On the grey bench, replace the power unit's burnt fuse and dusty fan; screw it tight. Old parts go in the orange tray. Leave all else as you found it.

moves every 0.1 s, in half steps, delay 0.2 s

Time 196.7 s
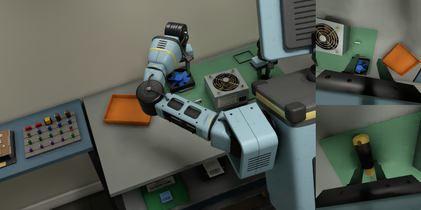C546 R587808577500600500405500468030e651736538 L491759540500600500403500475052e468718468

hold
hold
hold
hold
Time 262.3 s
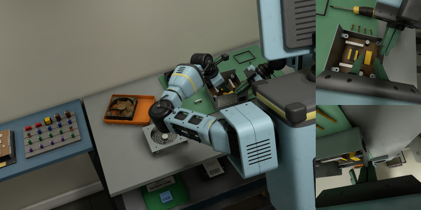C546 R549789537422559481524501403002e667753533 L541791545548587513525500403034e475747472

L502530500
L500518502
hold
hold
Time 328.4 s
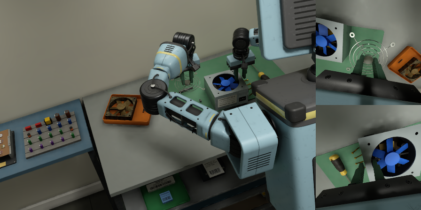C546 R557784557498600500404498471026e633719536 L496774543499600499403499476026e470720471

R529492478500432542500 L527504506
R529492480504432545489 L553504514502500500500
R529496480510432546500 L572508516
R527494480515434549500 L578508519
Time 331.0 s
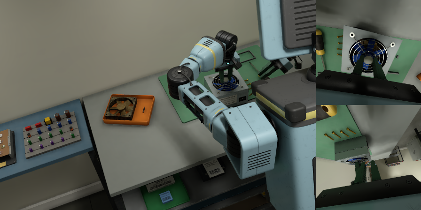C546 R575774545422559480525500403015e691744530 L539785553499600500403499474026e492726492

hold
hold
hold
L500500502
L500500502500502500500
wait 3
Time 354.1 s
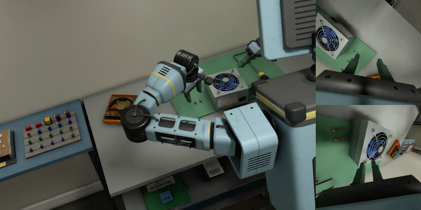C546 R559776565433573490437436456019e665732539 L503767514509598515429517432052e456720442

R526504488417572472500
R525522491420572468500
R525540493422572467500
R525576495428568468500e490522499
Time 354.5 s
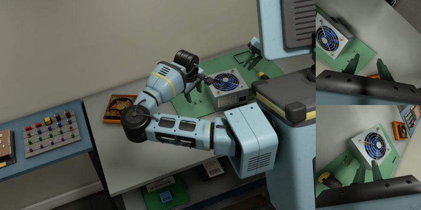C546 R564777563438575479422443526019e666729539 L503767514509598515429517432052e456720442

R521602495436562469500e482536497
R517598496451546475500e480542495
R510572499470530484500e482534495
R506542501485514492500
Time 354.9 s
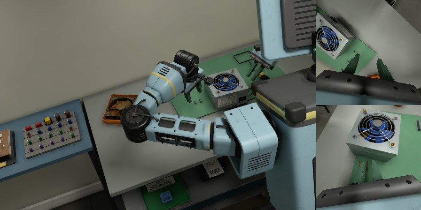C546 R569795562443576468441489580019e664734539 L503767514509598515429517432052e456720442

R502514500496504497500
hold
hold
hold
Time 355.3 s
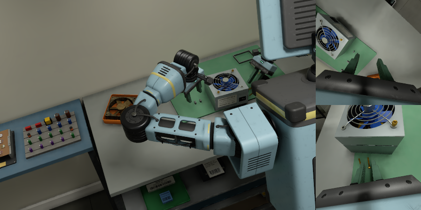C546 R570802562444575466449500586019e661739538 L503767514509598515429517432052e456720442

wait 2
R500514498500502500500
R500528498500504500500
R500530498
R498520500
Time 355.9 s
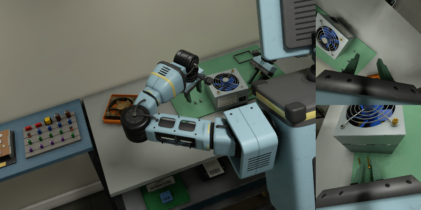C546 R570804561443575467450500586019e661739538 L503767514509598515429517432052e456720442

hold
hold
hold
hold
hold
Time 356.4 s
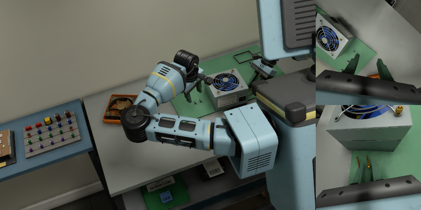C546 R570808561443575467450500587019e661742537 L503767514509598515429517432052e456720442

R500502500500500500489
hold
hold
R500502498500500500497
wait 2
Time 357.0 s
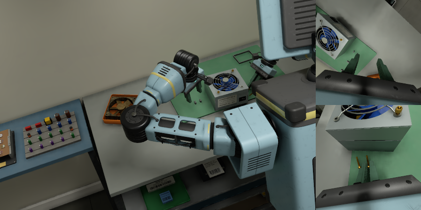C546 R570808562443575468450500587009e661742537 L503767514509598515429517432052e456720442

hold
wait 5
R500474498
R500448500
R496430501504496501500e511456508
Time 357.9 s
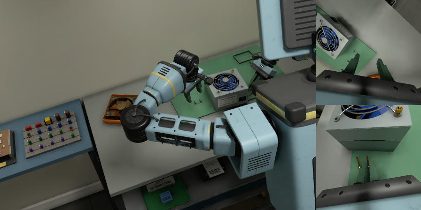C546 R570807561443575468450500587008e661742537 L503767514509598515429517432052e456720442

R494430501508492503500e507454507
R487428504515488506500
R481428505523480509500
R467432507536466515500
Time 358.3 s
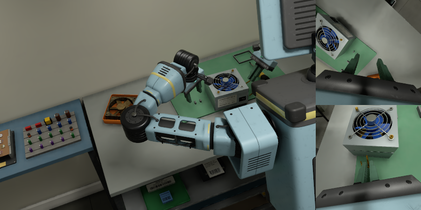C546 R569792562443576469447495585008e663734539 L503766514509598515429517432052e456720442

R454438510551454521500
R444454512563444527500
R436470513571438528500e467496501
R432482511577434525500e462498501
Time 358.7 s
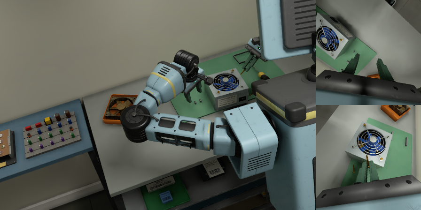C546 R561778564440577477429463560008e661728540 L503767514509598515429517432052e456720442

R432484507580434521500e462500499
R435486503580434517500e460498496
R435490501581436514500e460496496
R436490499581436510500e458494496
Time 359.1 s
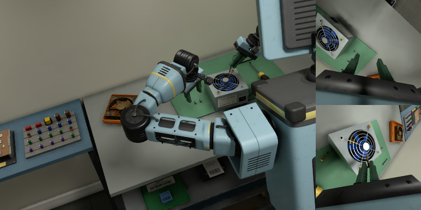C546 R546774565435575491425434490008e653727540 L503766514509598515429517432052e456720442

R436492495584436504500e456492494
R438490493587438500500e457486492
R443498490581442497500e459488492
R457518492559456496500e469500492
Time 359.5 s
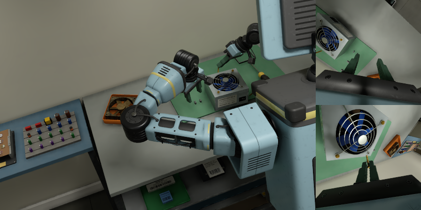C546 R532771565432573506451460423008e644726539 L503766514509598515429517432052e456720442

R474534496537472497500
R490526499518488499500
hold
hold
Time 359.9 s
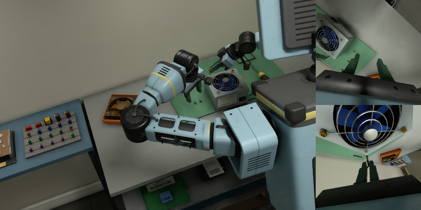C546 R524776563431570515476496403008e636726537 L503767514509598515429517432052e456720442

R500500500
hold
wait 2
R498506498500500502500
R499512496
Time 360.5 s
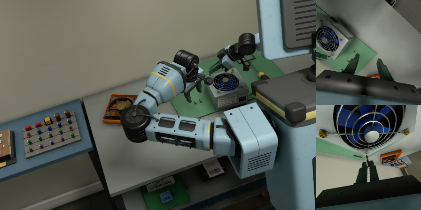C546 R524776563430570515476497403008e636726537 L503767514509598515429517432052e456720442

R500514498500500502500
R500510500
R500508500
R500506500
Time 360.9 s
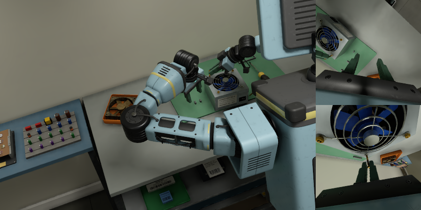C546 R524779563429569515476497403008e636728537 L503767514509598515429517432052e456720442

R500506500
R500508500
R500506500
hold
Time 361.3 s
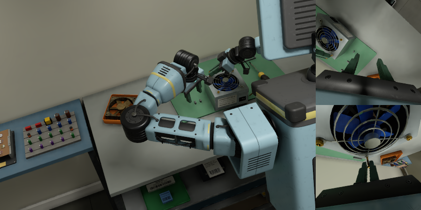C546 R524780563429569515476497403008e636729537 L503767514509598515429517432052e456720442

hold
R500508500
R500516500
hold
hold
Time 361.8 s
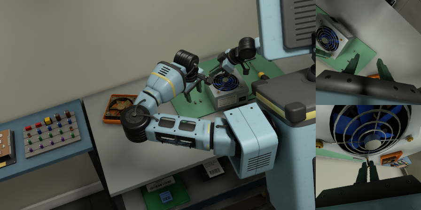C546 R524781563429569515476497403008e636730537 L503767514509598515429517432052e456720442

hold
R500500500
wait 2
R500500500500500500507
hold
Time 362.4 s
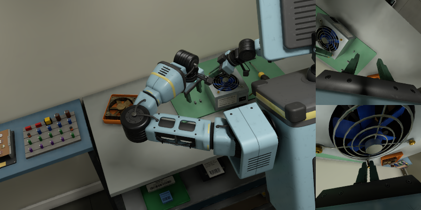C546 R524783563429569515476497403008e636731536 L503767514509598515429517432052e456720442

hold
hold
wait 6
R504476499496504499500
R510454497486508500500
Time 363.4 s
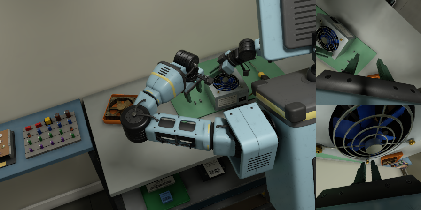C546 R524783563429569515476497403015e636731536 L503767514509598515429517432052e456720442

R531462492462522501500e531478508
R555488486437540501504e547494511
R565498485423550499500e555504510
R567502485420552495500e551508507
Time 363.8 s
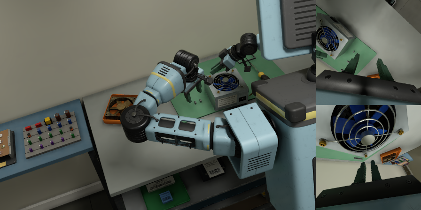C546 R528776561431572510464477410017e642727538 L503767514509598515429517432052e456720442

R567502485421554491500e550504507
R567500485421556487500e546502504
R568500488422556481500e540500502
R566500489422556477500e536496501
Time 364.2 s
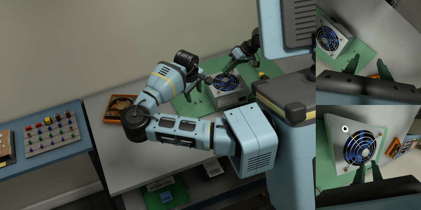C546 R543776558435575493434438458019e653728540 L503767514509598515429517432052e456720442

R566506491425558471500e532494501
R566510493428558468500e528496500
R563526495430556466500e522502499
R563556495434554464500
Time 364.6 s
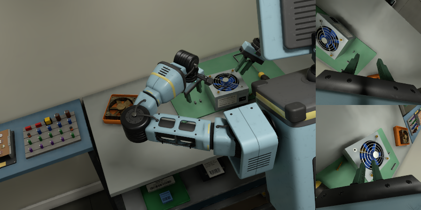C546 R556777556441577477419444518019e659727540 L503767514509598515429517432052e456720442

R551582497446544468500
R536594499461532476500
R523588497476520482500
R514566500488512488500
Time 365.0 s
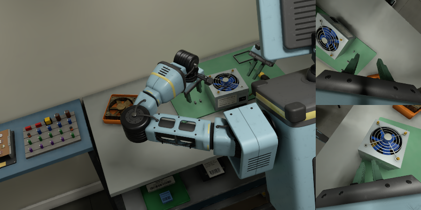C546 R569788555448576461428484567019e663731539 L503767514509598515429517432052e456720442

R506536501
hold
R498498500500500500500
hold
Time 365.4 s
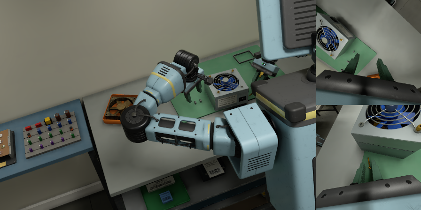C546 R573802555450576457435500576019e662739538 L503767514509598515429517432052e456720442

R500500500
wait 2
R500514500500502500500e498502500
R500528498e496508497
R500530498500502500500
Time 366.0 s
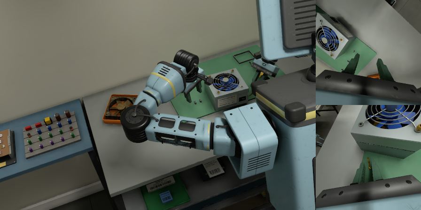C546 R572802555450575457435500576019e661739538 L503767514509598515429517432052e456720442

R500522500
hold
R500504500
hold
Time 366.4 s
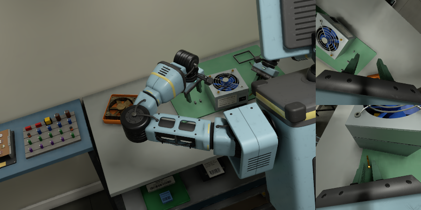C546 R573808555450575458436500577019e661741538 L503767514509598515429517432052e456720442

hold
hold
R500504500500500500489
R500502500
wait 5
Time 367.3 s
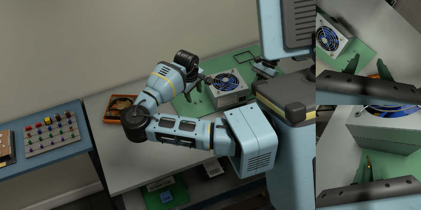C546 R572808555449575458436500577009e661741538 L503767514509598515429517432052e456720442

R500502498500500500497
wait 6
R500476498
R500448498500498500500
R500430502504496503500
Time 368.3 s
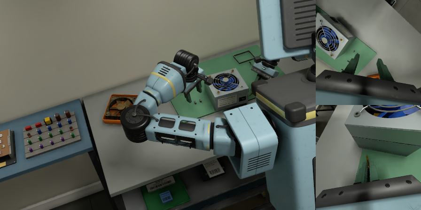C546 R572808555449575458436500577008e661741538 L503767514509598515429517432052e456720442

R498430500507494505500e515458506
R494428499513488508500
R492428499522478513500
R488432498535466523500
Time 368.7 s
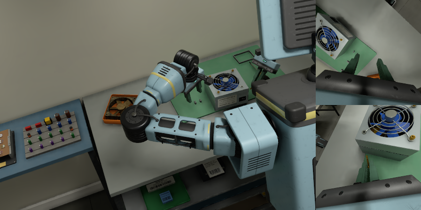C546 R572795555449576459434496575008e664734539 L503767514509598515429517432052e456720442

R482438497548454531500
R477454495559444537500e516488498
R477472495565438540500e516500498
R477484491569434538500e514506498
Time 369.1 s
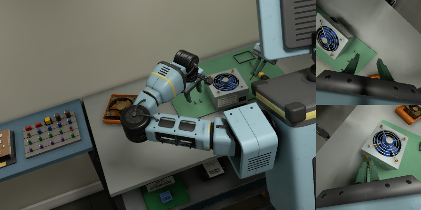C546 R570780554446577466421467552008e668728539 L503767514509598515429517432052e456720442

R476490486572434532500
R476486484575436529500
R478490481577436527500
R481490479579436523500e514496498
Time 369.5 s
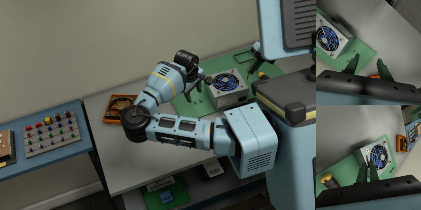C546 R564774552437576481428434477008e671729539 L503767514509598515429517432052e456720442

R481492477582438518500e508488499
R482494473583440514500e504488501
R486500474579442509500e502492500
R491520480558458506500e500504500
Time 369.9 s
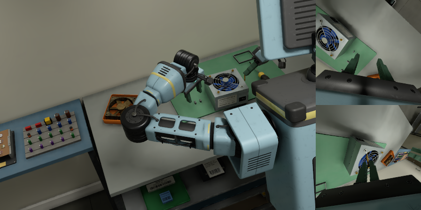C546 R559772547431573496464461415008e673727538 L503766514509598515429517432052e456720442

R493534489534476503500
R499530494516488500500
hold
R500502500
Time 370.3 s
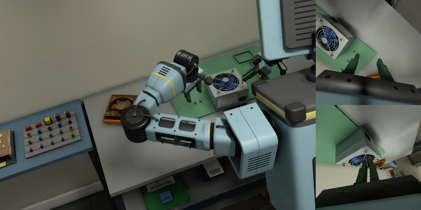C546 R557777543429570504491496401008e673729538 L503767514509598515429517432052e456720442

hold
hold
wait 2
R500504500500500502500
R500508500497500504500
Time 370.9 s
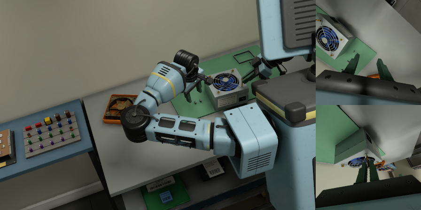C546 R557777543429570504491497400008e672729538 L503767514509598515429517432052e456720442

R502510500
R500508500
R500506500
R500506500
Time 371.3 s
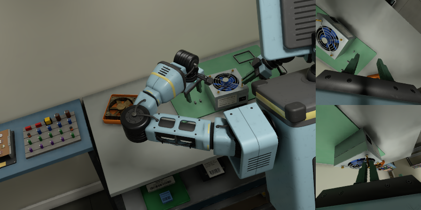C546 R557779543428569503491496400008e673731538 L503767514509598515429517432052e456720442

R500508500
R500508500
R500504500
hold
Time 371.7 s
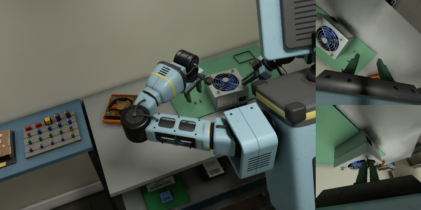C546 R557780543428569503491495400008e673732538 L503767514509598515429517432052e456720442

hold
R500510500
R500516500
R500512500
R500504500
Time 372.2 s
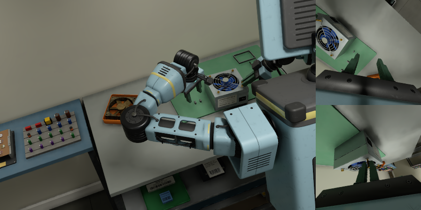C546 R557782543428569503491496400008e673733538 L503767514509598515429517432052e456720442

hold
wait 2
R500500500500500500507
hold
hold
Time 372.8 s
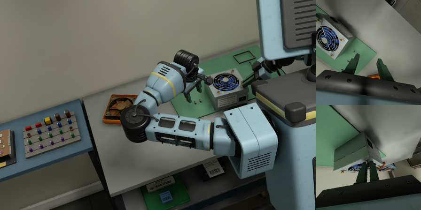C546 R557783543428569503491496400008e673733538 L503767514509598515429517432052e456720442

hold
hold
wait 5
R503476505498504498500
R510456512493508493500
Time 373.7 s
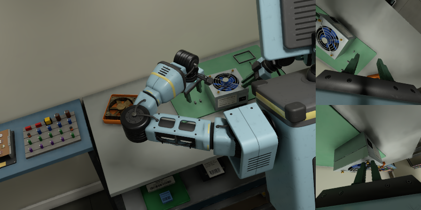C546 R557783543428569503491496400015e673733538 L503767514509598515429517432052e456720442

R528466532479522479500
R545494553467540465540e489456505
R555512564463550458500e479460505
R559526567466554457500e473472504
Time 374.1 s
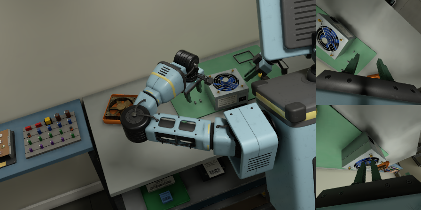C546 R563777550440580504473484405022e672726539 L503767514509598515429517432052e456720442

R561540567468558455500e463482505
R559548569474562456500
R559554569480562455500
R557554567486560456500
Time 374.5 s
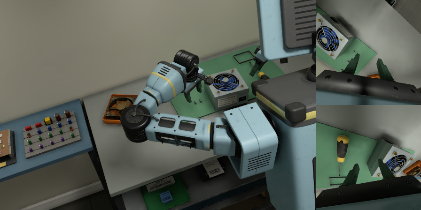C546 R574784563466594502435478427055e667722539 L503767514509598515429517432052e456720442

R549544553491552462500
R535532539498538471500
R519518523500520484500
hold
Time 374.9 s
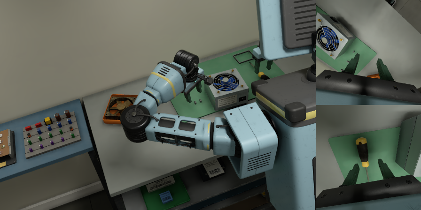C546 R586795576496600499407496463055e655723540 L503767514509598515429517432052e456720442

hold
R500500500502500500500
hold
hold
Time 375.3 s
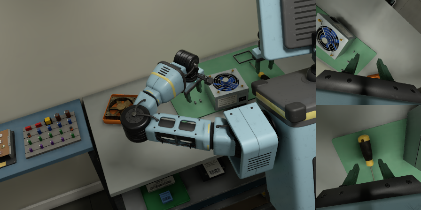C546 R587796577500600500405500468055e652724540 L503767514509598515429517432052e456720442

hold
R498520500
R498538498500502500500e492514499
R500542498
R500532500
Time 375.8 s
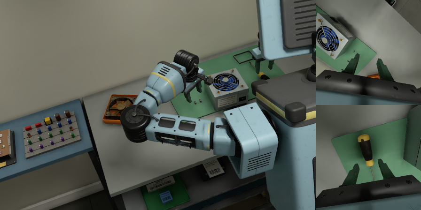C546 R587798577500600500405500468055e652725540 L503767514509598515429517432052e456720442

R500530498
R500526500
R500516500
hold
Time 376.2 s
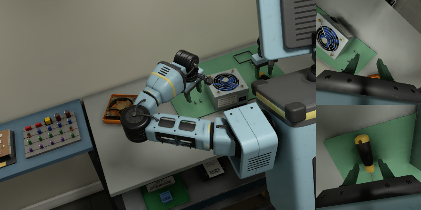C546 R587806577500600500405500469055e650728539 L503767514509598515429517432052e456720442

hold
R500500500500500500460
R500500500500500500460
R500500500500500500460
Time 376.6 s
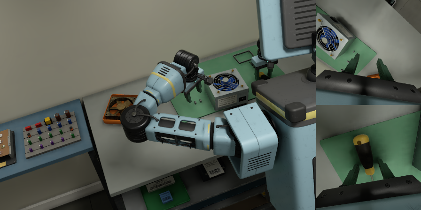C546 R587808577500600500405500469054e650730539 L503767514509598515429517432052e456720442

R500500500500500500467
hold
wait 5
R500470500500502500500 L516480518503506492500
R496438497498504502500 L533456537506510485500
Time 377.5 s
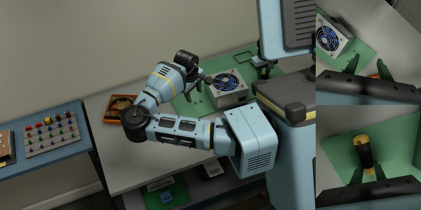C546 R587808577500600500405500469030e650730539 L503767514509598515429517432052e456720442

R485412492495516507500e512454504 L546438549509514479500
R474406482490530515500e516452502 L553432556511518477500
R457408474483548522500 L556426560514518476500
R444420468476564529500 L556426560514516474500
